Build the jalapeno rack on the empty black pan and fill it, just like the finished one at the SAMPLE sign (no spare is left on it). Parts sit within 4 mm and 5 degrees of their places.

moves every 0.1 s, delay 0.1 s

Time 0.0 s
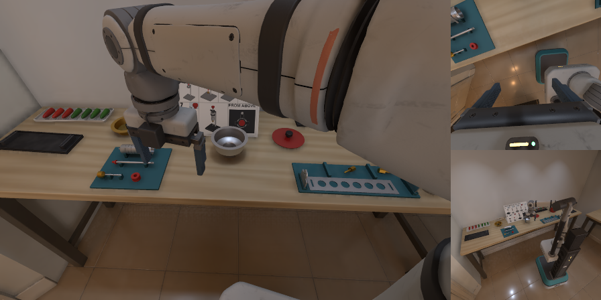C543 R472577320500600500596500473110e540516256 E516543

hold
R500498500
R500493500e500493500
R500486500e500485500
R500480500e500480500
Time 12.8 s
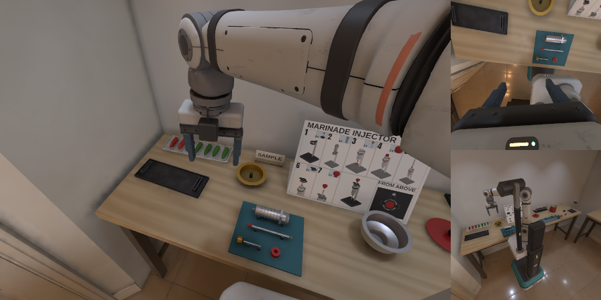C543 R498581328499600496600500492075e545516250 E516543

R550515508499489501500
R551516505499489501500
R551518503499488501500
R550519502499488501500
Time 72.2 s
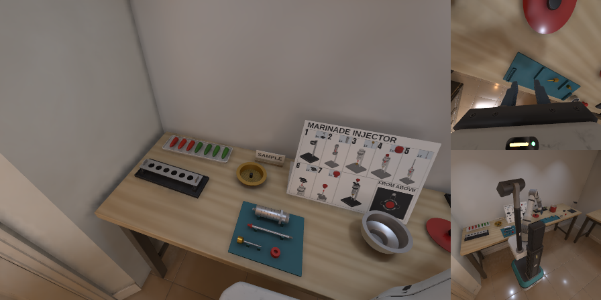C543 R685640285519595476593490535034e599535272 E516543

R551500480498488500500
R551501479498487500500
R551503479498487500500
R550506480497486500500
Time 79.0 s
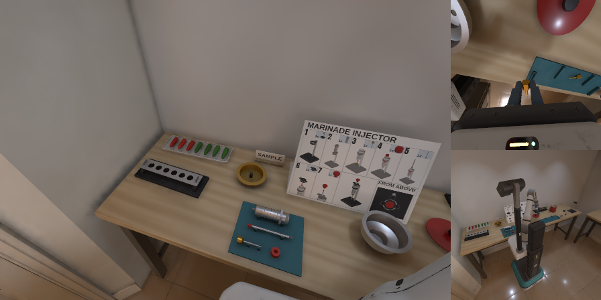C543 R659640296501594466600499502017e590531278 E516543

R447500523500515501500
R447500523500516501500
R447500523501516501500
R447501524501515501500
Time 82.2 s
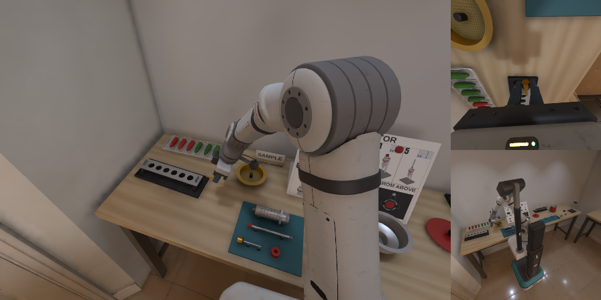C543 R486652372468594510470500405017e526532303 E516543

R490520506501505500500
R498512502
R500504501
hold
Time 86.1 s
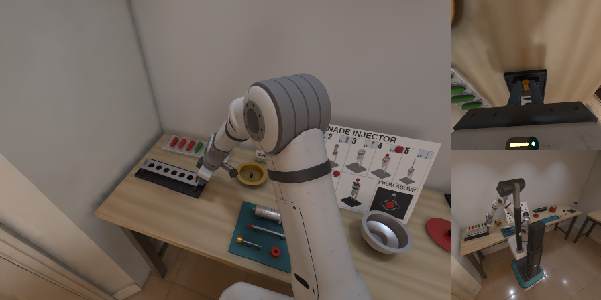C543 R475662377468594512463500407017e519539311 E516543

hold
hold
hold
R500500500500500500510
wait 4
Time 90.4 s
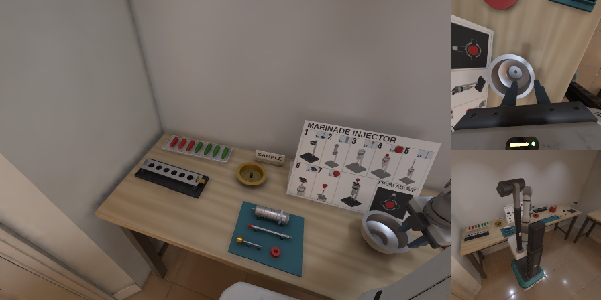C543 R630641309507600505502505400034e570521268 E516543

R554500477500497495500
R554500476499497495500
R554501477499497495500
R554500478500496495500
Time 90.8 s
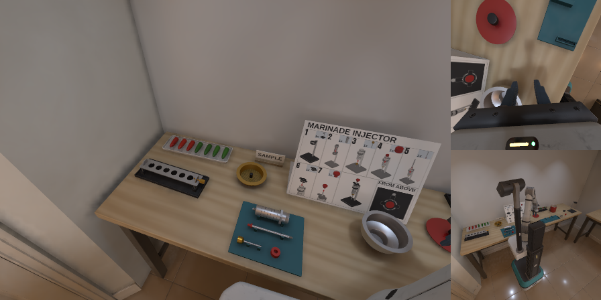C543 R653641299513599505507504400034e581524267 E516543

R554500477500496496500
R554501477499497496500
R553502478499497495500
R552503478500497495500
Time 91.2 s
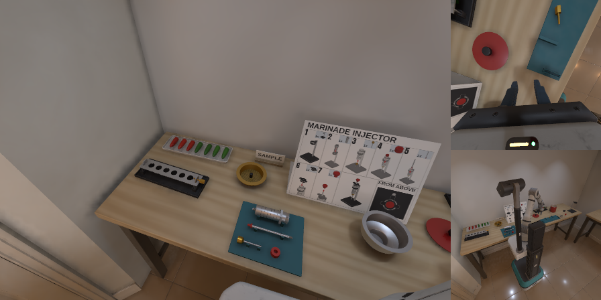C543 R676641290518598506512504401034e594530265 E516543

R552506477500496495500
R551511478499496495500
R549516479499496495500
R548520480500496494500
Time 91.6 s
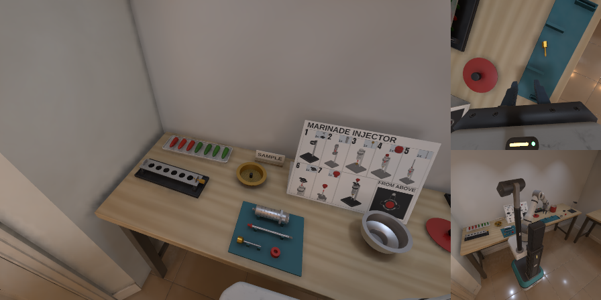C543 R698645280524597507518502402034e608539262 E516543

R548523480500496494500
R546525481500496494500
R534526486499497495500
R521525491500498497500
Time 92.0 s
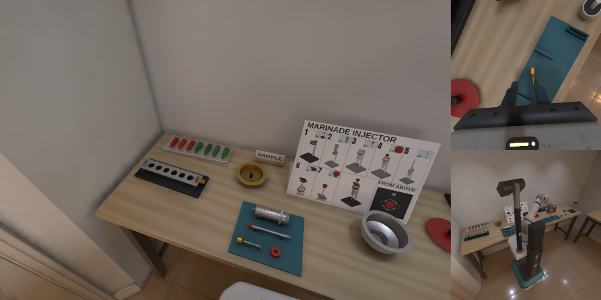C543 R717655272531595508524501403034e621552259 E516543

R509515497500499498500
R503505499
hold
hold
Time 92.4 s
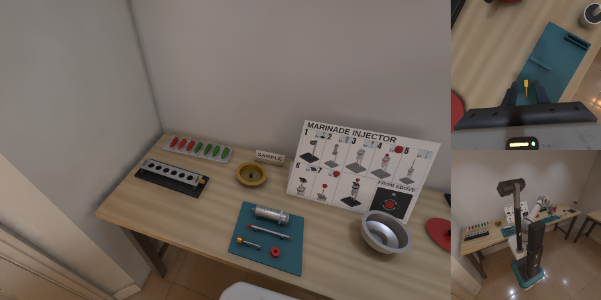C543 R721660270533594509526500403034e623555258 E516543

hold
R500500500
hold
hold
R500502500500501500500
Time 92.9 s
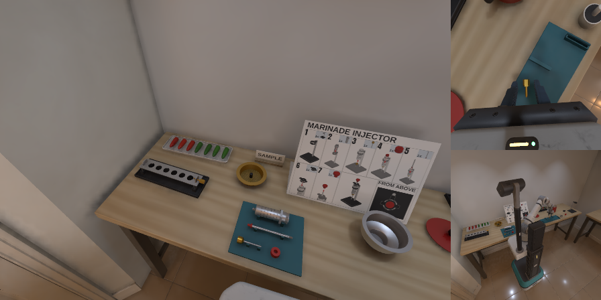C543 R721660270533594508526500403034e623555258 E516543

R500505500500503500500
R501509500500504500500
R501512500501505500500
R501516500500504500500
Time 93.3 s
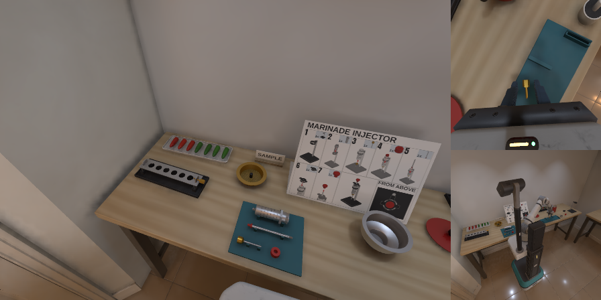C543 R722664270534594507520500402034e625557259 E516543

R500518500500502500500
R500515500500501500500
R500510500
R500504500
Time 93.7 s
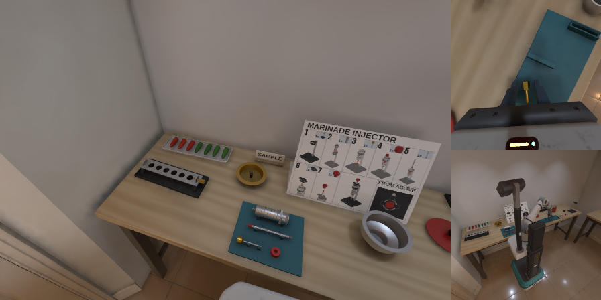C543 R722670270534594506518500402034e627560259 E516543

hold
R500499500500500500466
hold
R500500500
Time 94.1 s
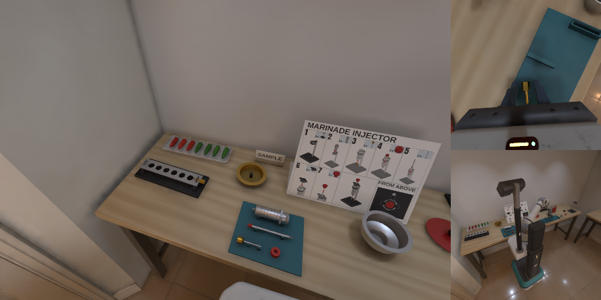C543 R722670270534594506518500402027e627560259 E516543

hold
hold
hold
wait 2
R499491500
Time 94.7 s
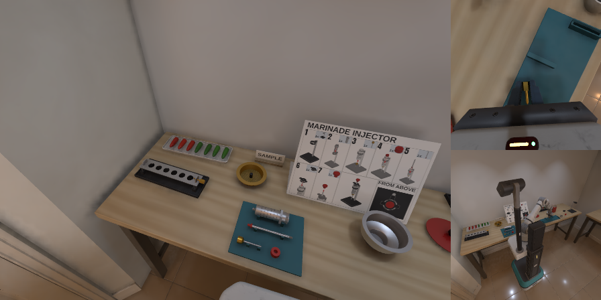C543 R722670270534594506518500402017e627560259 E516543

R497481501500499500500
R488474505500494500500
R477473510500489500500
R469473514500484500500
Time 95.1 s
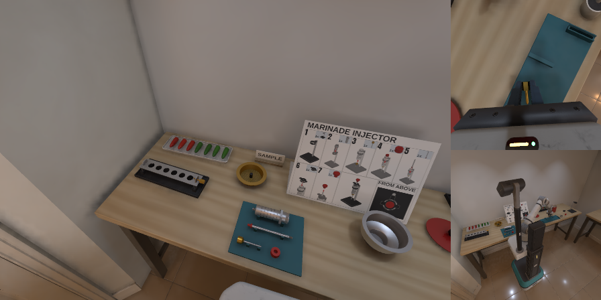C543 R718662272533594508524500403017e621552259 E516543

R464475516500482500500
R462477516500481501500
R462477516500481501500
R462476516500481501500
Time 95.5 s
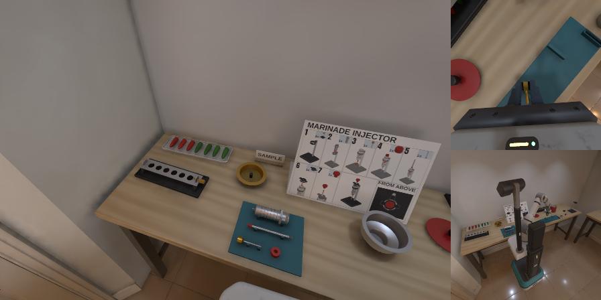C543 R703652278530594516549500413017e609540260 E516543

R461476516500481500500
R461476517500481500500
R462477516500482501500
R466479514500483501500
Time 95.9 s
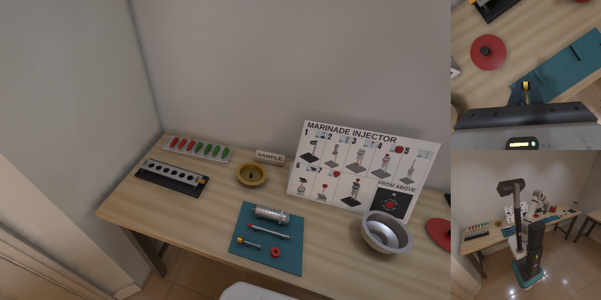C543 R686641285525594524571499430017e595530260 E516543

R471482512500486501500
R480488508500490500500
R488493505500494500500
R495496502501497501500
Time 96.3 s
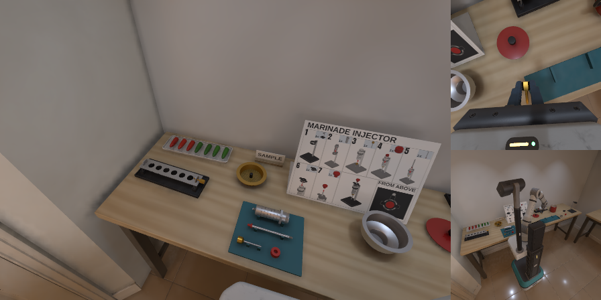C543 R675635290520594528583499444017e588526259 E516543

R498499501
R500500500500500500500
hold
hold
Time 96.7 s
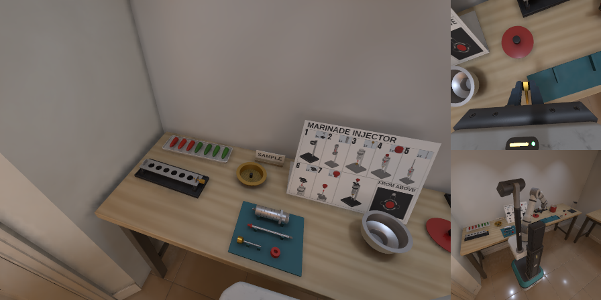C543 R674634290518594529584500445017e587526259 E516543

B496500505
B488500514
B479499527
B471499541
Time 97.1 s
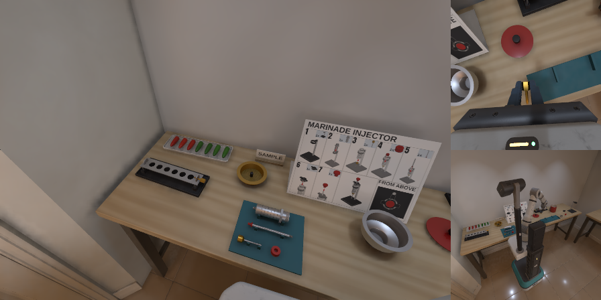C543 R674634290518594529584500445017e587526258 E516543

R499500500 B464499552
R499500501 B458498565
B452498575
R500500500 B448497583
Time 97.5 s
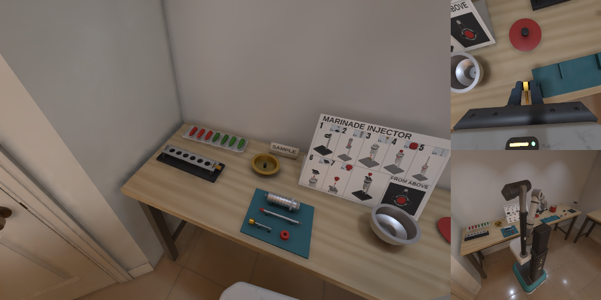C543 R674634290519594529584500445017e586526258 E516543

R500500500 B446496589
B446495594
B446494595
R500500500 B447493592
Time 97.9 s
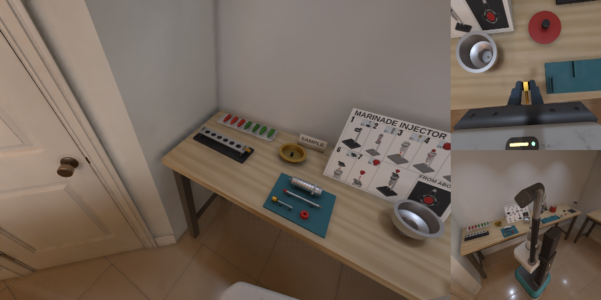C543 R674634290519594529584500445017e586526257 E516543

B452493587
B457492578
R500500502 B461490561
B469490543
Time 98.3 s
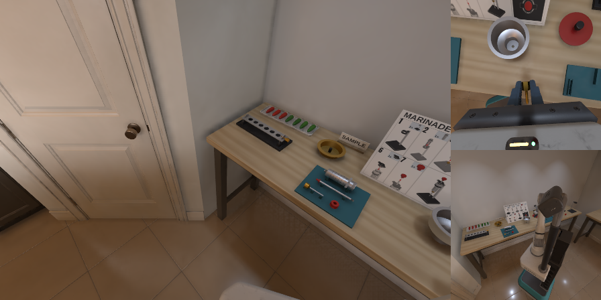C543 R674634290519594528584500445017e587526258 E516543

R501500499 B479492527
B486489507
R503501496 B494488496
B500488498
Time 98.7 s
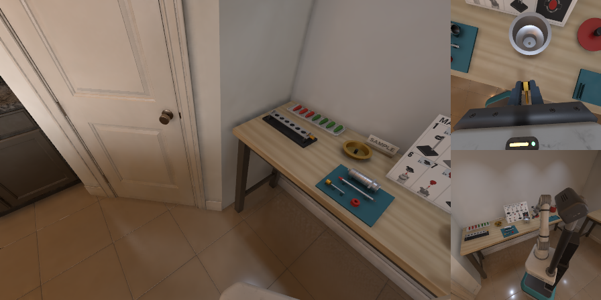C543 R674634290519594529584500445017e587526260 E516543

B506488504
R500500502 B512489514
B517489527
R500500502 B522490541
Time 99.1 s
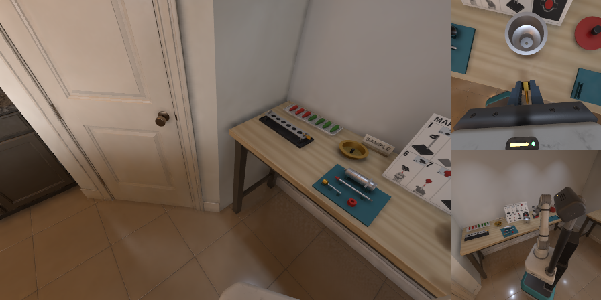C543 R674634290519594529584500445017e588526261 E516543

R500500502 B527491555
B532493567
R499500501 B537494577
B541496586
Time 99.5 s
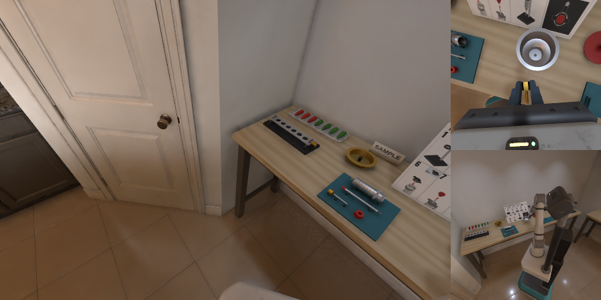C543 R674634290519594529584500445017e588526262 E516543

R500500502 B544497592
B547499598
R500500500500499500500 B550502603
B554504606
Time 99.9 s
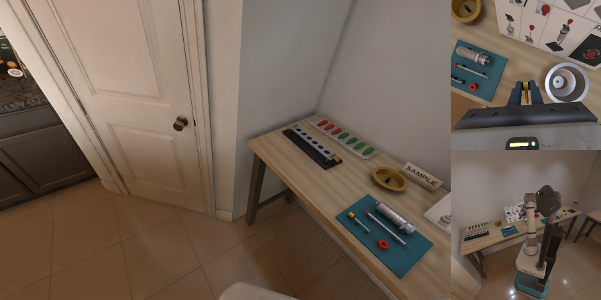C543 R674634291518594529584500445017e587526264 E516543

B555505605
B557507605
B558510602
R498499502 B558511598
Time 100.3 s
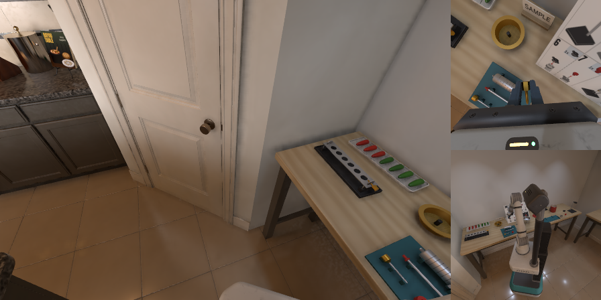C543 R674634291518594529584501446017e587526265 E516543

B557511592
B557515581
B555515570
B551513561
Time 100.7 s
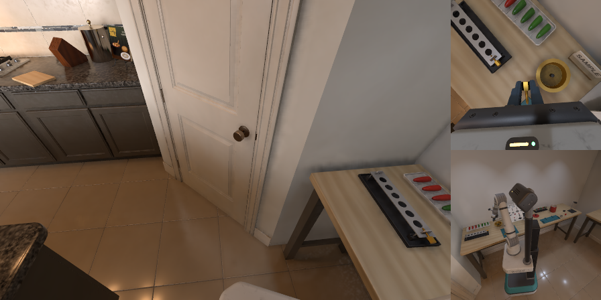C543 R674634290518594529584500446017e588526262 E516543

R502500495 B550516547
B546516540
B540515540
B536517535
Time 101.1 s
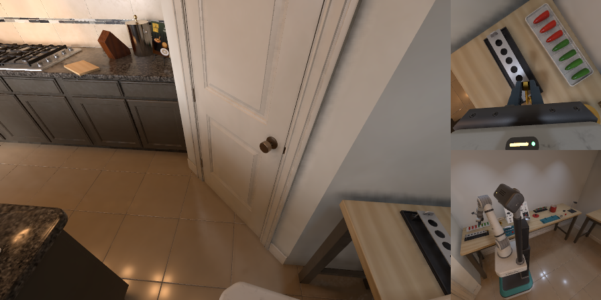C543 R674634290518594529584500446017e588526262 E516543

R499500500 B532518530
R499500500500501500500 B526518527
R501500497 B522519521
B517520513
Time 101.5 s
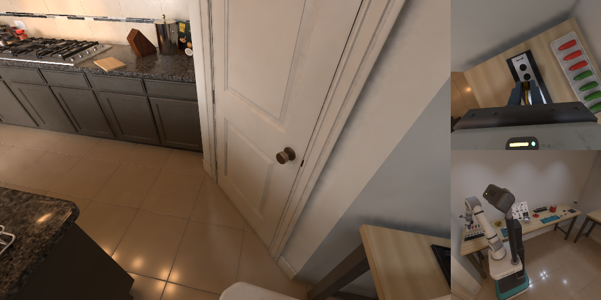C543 R674634290518594529584500445017e587526261 E516543

B512520507
B507521500
R500499498 B502521495
hold
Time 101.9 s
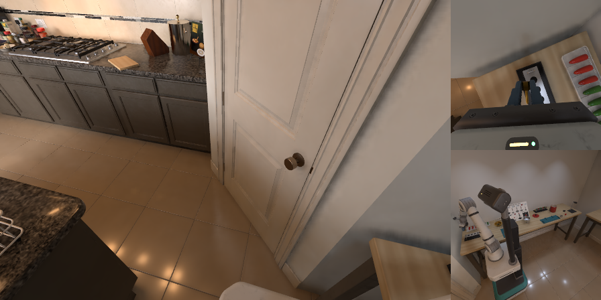C543 R674634290518594529584500445017e587526259 E516543

hold
hold
hold
hold
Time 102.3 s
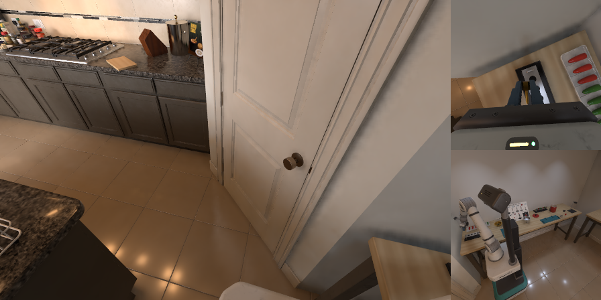C543 R674634290518594529584500445017e587526259 E516543

hold
B500500500 E494500
E475500
E446500
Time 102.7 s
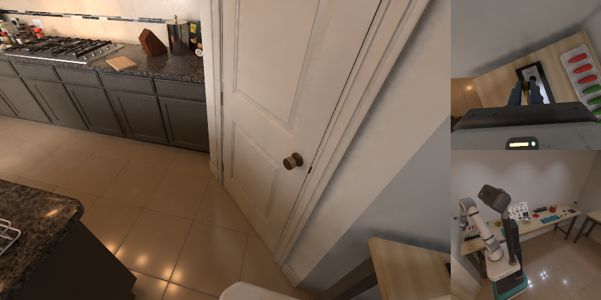C543 R673634292518594529584500446017e587526261 E515543

E414500
E384500
E361500
E347500
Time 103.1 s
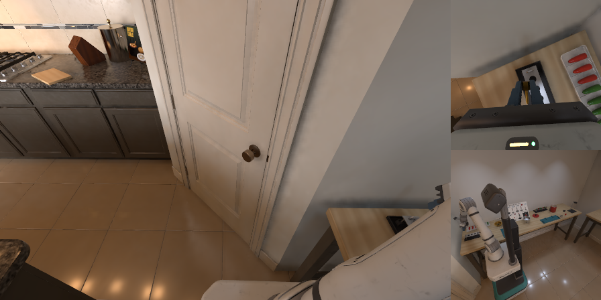C543 R638634352506594534598500481017e569526291 E493543

E342501
E346501
E360500
E383500
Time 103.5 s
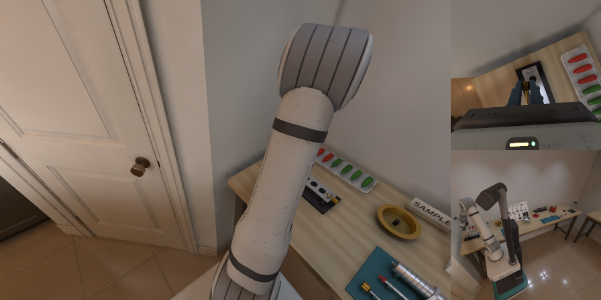C543 R531634411484594530589500546017e516526321 E455543

E413500
E447500
hold
hold
